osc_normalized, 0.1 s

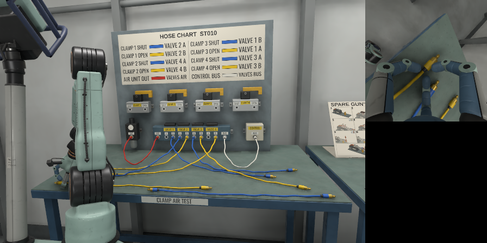R 236 291 6, 6 50 -86, 91 33 25, 24, tips 0 -20 132, 18 10 132, -17 10 132. Base. Camera -706 -402 463, 97 16 -19, 15 -99 -4

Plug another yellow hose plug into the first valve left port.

[0.000, 0.000, 0.000, 0.000, 0.000, 0.000, 0.65, 0.000, 0.000, 0.000, 0.000, 0.000, 0.000, 0.000, 0.000, 0.000, 0.000, 0.000, 0.000]
